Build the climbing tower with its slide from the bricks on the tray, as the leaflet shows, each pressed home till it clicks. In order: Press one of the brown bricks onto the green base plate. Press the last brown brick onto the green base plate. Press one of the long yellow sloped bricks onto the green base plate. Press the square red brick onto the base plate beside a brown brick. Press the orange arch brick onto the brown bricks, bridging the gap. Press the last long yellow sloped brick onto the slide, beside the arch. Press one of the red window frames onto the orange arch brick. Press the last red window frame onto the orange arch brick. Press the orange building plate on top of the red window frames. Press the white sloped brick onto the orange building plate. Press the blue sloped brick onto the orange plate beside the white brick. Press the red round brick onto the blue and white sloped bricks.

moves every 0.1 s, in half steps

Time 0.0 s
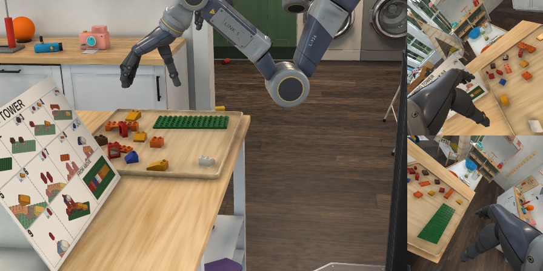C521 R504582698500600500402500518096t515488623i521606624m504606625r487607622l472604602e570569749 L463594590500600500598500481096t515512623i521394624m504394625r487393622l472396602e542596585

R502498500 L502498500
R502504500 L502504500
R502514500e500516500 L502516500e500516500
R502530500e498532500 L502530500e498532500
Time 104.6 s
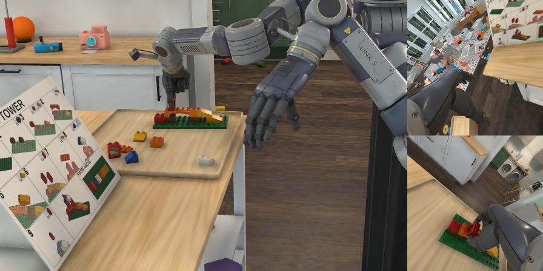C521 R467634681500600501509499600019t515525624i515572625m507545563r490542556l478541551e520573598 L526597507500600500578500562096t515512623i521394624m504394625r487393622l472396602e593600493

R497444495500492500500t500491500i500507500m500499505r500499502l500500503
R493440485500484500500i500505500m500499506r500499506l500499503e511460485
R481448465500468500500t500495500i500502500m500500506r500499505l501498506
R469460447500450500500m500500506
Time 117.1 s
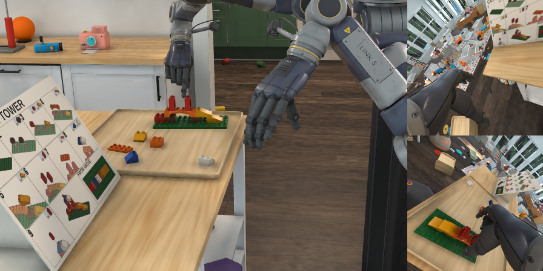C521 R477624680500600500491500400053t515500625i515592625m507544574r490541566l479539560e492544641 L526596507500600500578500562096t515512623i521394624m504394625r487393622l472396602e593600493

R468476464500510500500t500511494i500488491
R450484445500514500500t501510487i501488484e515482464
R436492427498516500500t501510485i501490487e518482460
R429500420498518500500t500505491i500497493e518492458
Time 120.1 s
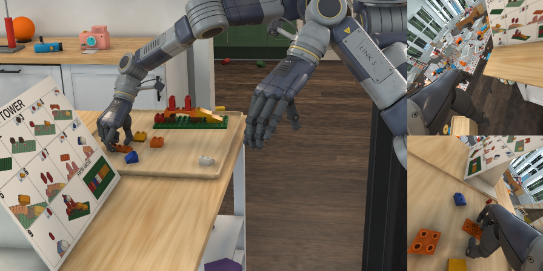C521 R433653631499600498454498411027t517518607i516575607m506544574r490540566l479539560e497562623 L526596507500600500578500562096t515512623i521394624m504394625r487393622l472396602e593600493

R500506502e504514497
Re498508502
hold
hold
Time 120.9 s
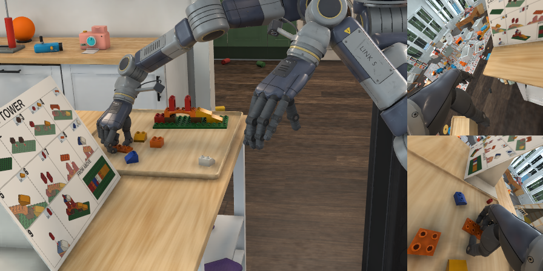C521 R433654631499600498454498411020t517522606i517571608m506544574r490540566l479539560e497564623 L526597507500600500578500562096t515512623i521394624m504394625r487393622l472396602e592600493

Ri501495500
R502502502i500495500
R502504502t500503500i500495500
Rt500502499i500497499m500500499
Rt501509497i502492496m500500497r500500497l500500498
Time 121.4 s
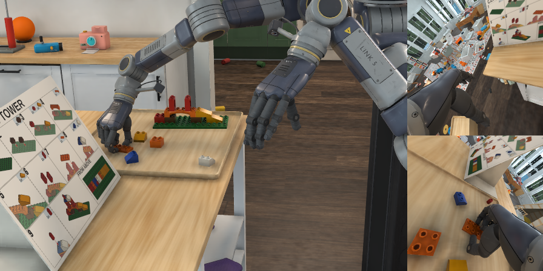C521 R433654631499600498454498411017t517524606i517566608m506544574r490540566l479539560e497564623 L526596507500600500578500562096t515512623i521394624m504394625r487393622l472396602e592600493

R502506502t502515495i503486493
Rt502516494i503484492m500500497r500500497l501500497
Rt502517494i503483492m500500497r500500497
Rm500500497r500500497l501501497
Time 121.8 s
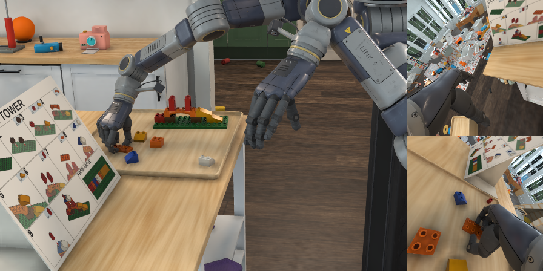C521 R433654631499600498454498411016t517525606i519567608m506544570r490540562l479539556e497564623 L526596507500600500578500562096t515512623i521394624m504394625r487393622l472396602e592600493

Rm500500497r500500497
Rt501517493i501482491m500500497r500500497l500500498
Rm500500497r500501497l500500498
hold
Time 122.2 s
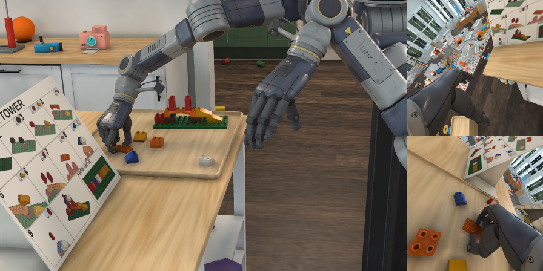C521 R433654631499600498454498411016t517525607i517567608m506544566r490541558l479540553e497564623 L526597507500600500578500562096t515512623i521394624m504394625r487393622l472396602e592600493

Rm500500497r500501498l500501498
hold
R500500502
R502498502m500501499r499501499l500501499
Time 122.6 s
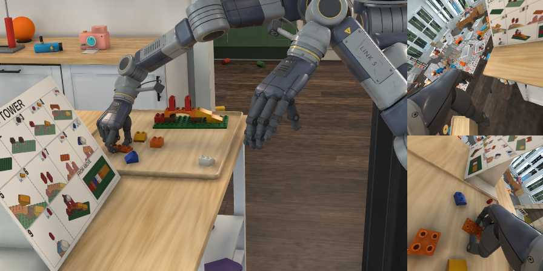C521 R433654631499600498454498411016t517525607i517567608m506544564r490541557l479541552e497564623 L526597507500600500578500562096t515512623i521394624m504394625r487393622l472396602e592600493

R502496502
R502488502
R503478504r500502499
R503464504
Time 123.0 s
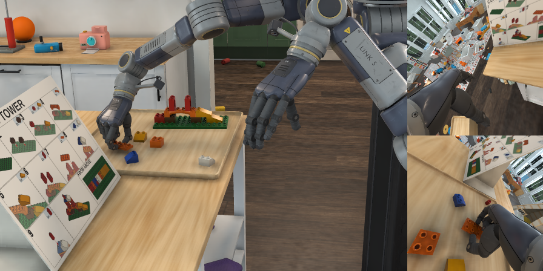C521 R433651631499600498454498411016t518525607i517567608m506545563r490543556l478542551e497562622 L526596507500600500578500562096t515512623i521394624m504394625r487393622l472396602e592600493

R505452505
R516438519500496500500e507458493
R530428539500492500500e504450499
R546430558500488500500e501454506
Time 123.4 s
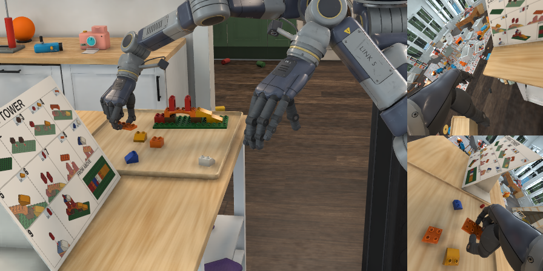C521 R437637636498600498457498410016t518525607i517566608m506545563r490543556l478542551e498554621 L526596507500600500578500562096t515512623i521394624m504394625r487393622l472396602e592600493

R559438572502484498500e497460515
R565452581502482498500e492472522
R568462584502482498500e487482529
R569472588502482498500e485488536
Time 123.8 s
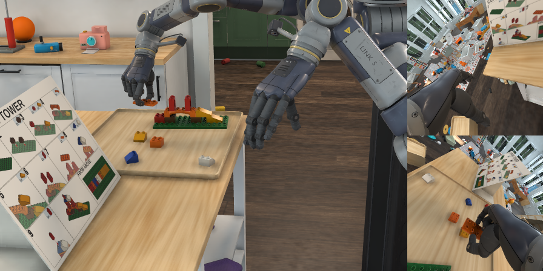C521 R452627653499600499469499405016t518525607i517566608m506545563r490543556l478542551e497546624 L526597507500600500578500562096t515512623i521394624m504394625r487393622l472396602e593600493

R571478590500480498500
R573486589500480498500
R571494588502480498500e479508549
R565504581502482498500e480508553
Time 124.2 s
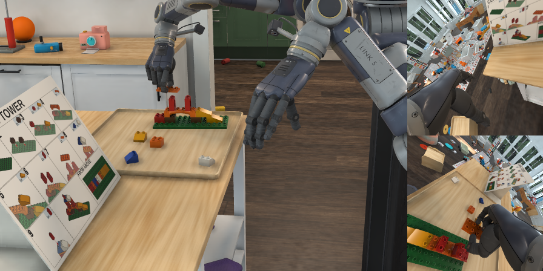C521 R467624672500600499484499401016t518525607i517566608m506545563r490543556l478542551e493546634 L526596507500600500578500562096t515512623i521394624m504394625r487393622l472396602e592600493

R557512570502484500500e484500552
R540522549502490500500e488502543
R522526528500494500500
R511522512
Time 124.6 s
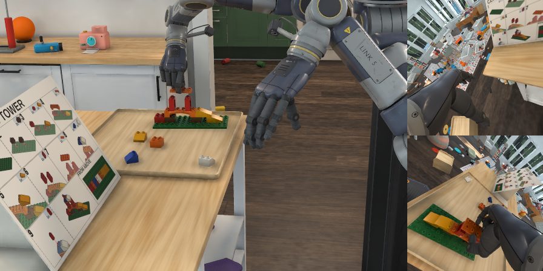C521 R474629681500600500491500400016t518525607i517566608m506545563r490543556l478542551e491548643 L526596507500600500578500562096t515512623i521394624m504394625r487393622l472396602e592600493

R503514504t500517492
hold
R502504500
hold
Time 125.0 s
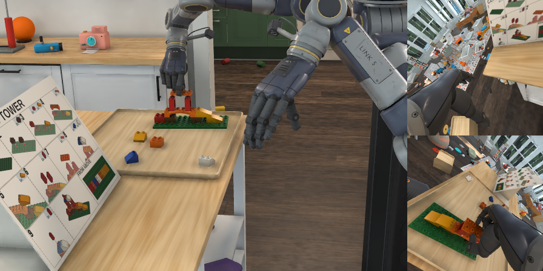C521 R474631682500600500491500400016t517525607i517567608m506545563r490543556l478542551e490549643 L526596507500600500578500562096t515512623i521394624m504394625r487393622l472396602e592600493

hold
hold
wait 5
R498500500501496494500
R494500501500494492500
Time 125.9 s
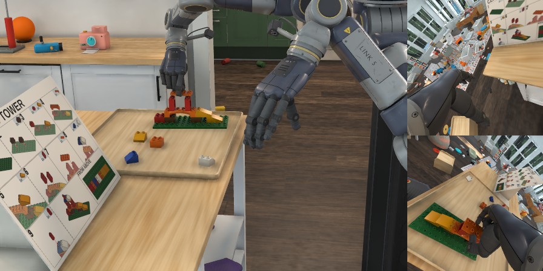C521 R474631681502600500492500400016t517525607i517567608m506545563r490543556l478542551e490550643 L526596507500600500578500562096t515512623i521394624m504394625r487393622l472396602e592600493

R496502499501496494500
R498506498
R498506498
R500506498
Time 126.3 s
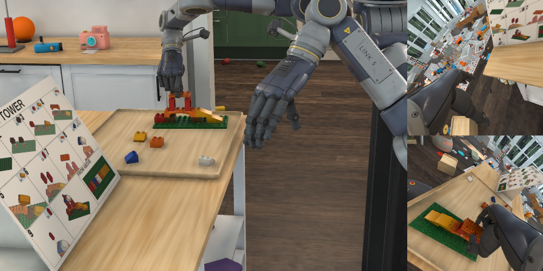C521 R473632681505600501494501400016t517525607i517567608m506545563r490543556l478542551e490551643 L526596507500600500578500562096t515512623i521394624m504394625r487393622l472396602e592600493

R502508500
R502510502t499517491
R502512502
R502516502
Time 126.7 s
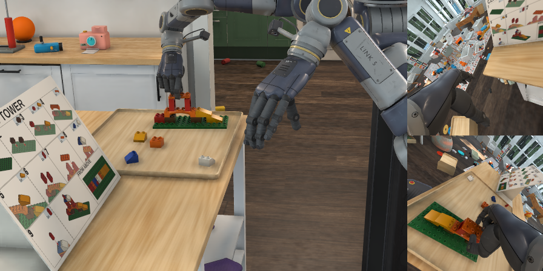C521 R473633681504600501494501400016t517525607i517567608m506545563r490543556l478542551e490552644 L526596507500600500578500562096t515512623i521394624m504394625r487393622l472396602e592600493

hold
hold
hold
hold
Rt500512496i502487495
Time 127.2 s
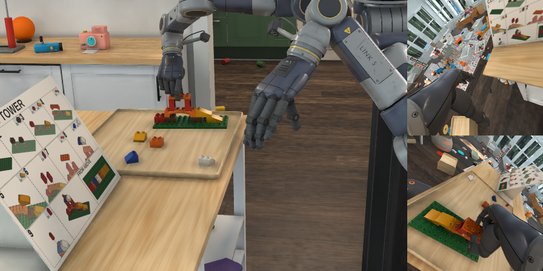C521 R473634681505600500493501400015t516526605i517566607m506545563r490543556l478542551e490553644 L526597507500600500578500562096t515512623i521394624m504394625r487393622l472396602e592600493

R500500500t500504499i501495499
Rt500499500i500500501
R502496500t500497499i500501499
R502478500500500502500t499496500i500502499e502482500
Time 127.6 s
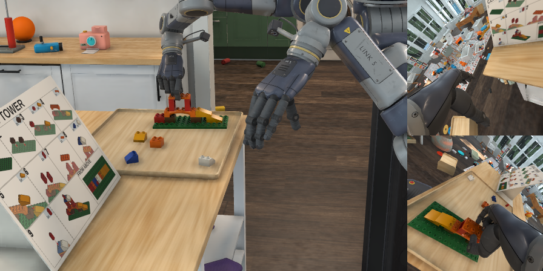C521 R473633681505600500494501400018t517524606i517568607m506545563r490543556l478542551e490552644 L526597507500600500578500562096t515512623i521394624m504394625r487393622l472396602e592600493

R502458500499500504500t499495501i500503499
R504448501499500506500t499495500i499507500m500499505r500498504l500500503
R504452501501500506500t500496500m500500506r500499503l500499503e508460498
R502470502m500500506r500498507l501498506e506468501
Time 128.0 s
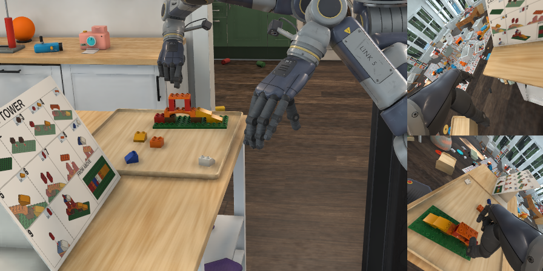C521 R473623681500600500493500400026t516519606i516575607m506544568r490542559l478541554e491545642 L526596507500600500578500562096t515512623i521394624m504394625r487393622l472396602e592600493

Rm500500506r500499504e502488502
Rm500499505r500500504l500500503
Rr500500502l500500502
Ri500501501
Rt501498504i500504506m500500505r500499501
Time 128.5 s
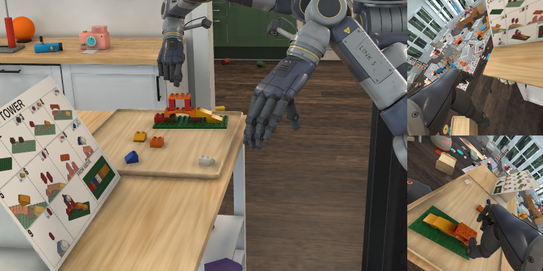C521 R473623681501600501493501400027t516518606i516575607m506544574r490541564l478540558e492543643 L526596507500600500578500562096t515512623i521394624m504394625r487393622l472396602e592600493

Rt503492512i501513515m499505523r500499501
Rt500482517i503523516m499528544r500499501
Rt499475513i506523510m500552544r500500501l500500501
Rt500479505i506515502m501555527r500500501
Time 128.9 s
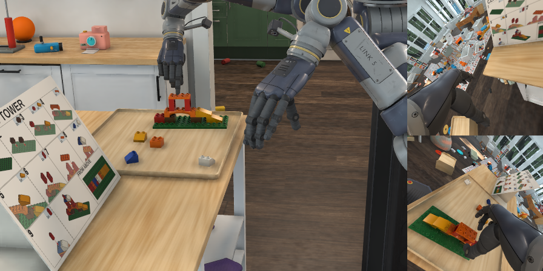C521 R473623681501600501493501400069t517500624i519600625m505568618r490540565l478540559e492543643 L526596507500600500578500562096t515512623i521394624m504394625r487393622l472396602e592600493

Rt499489500i505506500m502534507
Rt498495499m501517500
hold
hold
